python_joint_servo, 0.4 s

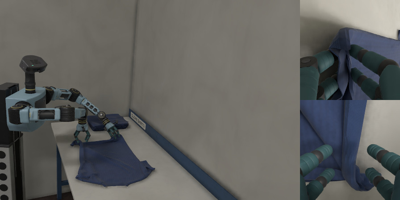R joints 93 -6 -106 84 -86 74 69, 372 115 880, 0 0 -100, -94 -35 0, 44, tips 19 -30 131, 19 30 131, -19 30 131, -19 -30 131. L joints 70 62 -98 82 -54 15 -73, 617 294 843, 65 -45 -61, 24 -65 72, 0, tips 19 4 131, 19 -11 133, -19 -7 132, -19 5 131. Torso joints 691. Base. Camera 764 -1712 1750, 5 96 -27, 100 -2 9
right.servo_j([1.618, -0.113, -1.854, 1.470, -1.495, 1.290, 1.210])
right.gripper.move(0.044)
right.move_thumb(0.019, -0.030, 0.131)
right.move_index(0.019, 0.030, 0.131)
right.move_middle(-0.019, 0.030, 0.131)
right.move_ring(-0.019, -0.030, 0.131)
left.servo_j([1.214, 1.085, -1.715, 1.424, -0.935, 0.263, -1.279])
left.gripper.move(0.000)
left.move_thumb(0.019, 0.004, 0.131)
left.move_index(0.019, -0.011, 0.133)
left.move_middle(-0.019, -0.007, 0.132)
left.move_ring(-0.019, 0.005, 0.131)
torso.move(0.691)
base.move(0.000, 0.000, 0.000)

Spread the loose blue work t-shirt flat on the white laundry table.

right.servo_j([1.590, -0.130, -1.875, 1.439, -1.512, 1.270, 1.202])
right.gripper.move(0.033)
right.move_thumb(0.019, -0.025, 0.131)
right.move_index(0.019, 0.025, 0.131)
right.move_middle(-0.019, 0.023, 0.131)
right.move_ring(-0.019, -0.025, 0.131)
left.move_thumb(0.018, -0.023, 0.113)
left.move_index(0.019, 0.031, 0.102)
left.move_middle(-0.019, 0.031, 0.102)
left.move_ring(-0.019, -0.031, 0.103)
